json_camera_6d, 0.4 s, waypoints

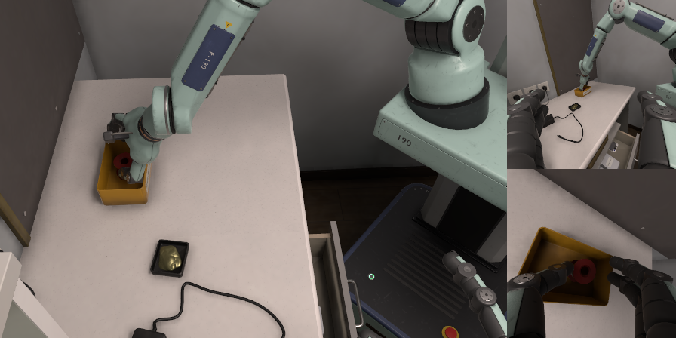R -295 -35 1073, -54 25 80, -20 -97 17, 60, tips 0 -42 177, 15 40 178, -15 40 178. L 214 178 627, -65 -54 53, 76 -48 44, 152, tips 0 92 177, 15 -91 178, -15 -91 178. Camera 883, 0 -63 -78
{"right": {"position": [-0.295, -0.035, 1.073], "rotation": [-0.815, 0.064, -0.575, -0.196, -0.966, 0.169], "gripper": 0.060, "thumb": [0.000, -0.042, 0.177], "index": [0.015, 0.040, 0.178], "middle": [-0.015, 0.040, 0.178]}, "left": {"position": [0.214, 0.178, 0.627], "rotation": [-0.016, -0.689, -0.725, 0.759, -0.480, 0.439], "gripper": 0.152, "thumb": [0.000, 0.092, 0.177], "index": [0.015, -0.091, 0.178], "middle": [-0.015, -0.091, 0.178]}}

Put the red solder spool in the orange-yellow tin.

{"right": {"position": [-0.295, -0.050, 1.085], "rotation": [-0.814, 0.066, -0.577, -0.197, -0.966, 0.167], "gripper": 0.060, "thumb": [0.000, -0.042, 0.177], "index": [0.015, 0.040, 0.178], "middle": [-0.015, 0.039, 0.178]}, "left": {"position": [0.214, 0.177, 0.627], "rotation": [-0.016, -0.689, -0.725, 0.759, -0.480, 0.440], "gripper": 0.152, "thumb": [0.000, 0.092, 0.177], "index": [0.015, -0.091, 0.178], "middle": [-0.015, -0.091, 0.178]}}
